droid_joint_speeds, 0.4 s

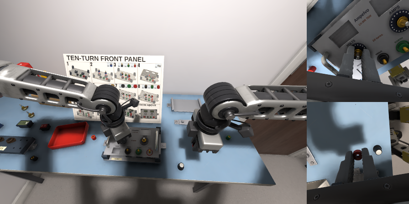R joints 78 48 -90 135 -102 90 1, 292 -141 92, 0 0 -100, -100 6 0, 16. L joints 95 37 -115 123 -99 69 32, 334 120 55, 0 0 -100, -82 -57 0, 15. Torso joints 448. Base. Head 0 46. Camera 121 0 472, 70 0 -72, 0 -100 0

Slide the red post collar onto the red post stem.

[-0.01, 0.00, -0.01, 0.00, -0.01, 0.00, 0.00, 1.00, 0.07, -0.04, -0.09, 0.00, 0.02, -0.07, -1.93, 0.94, 0.003, 0.000, 0.000, 0.000, 0.00, 0.00]
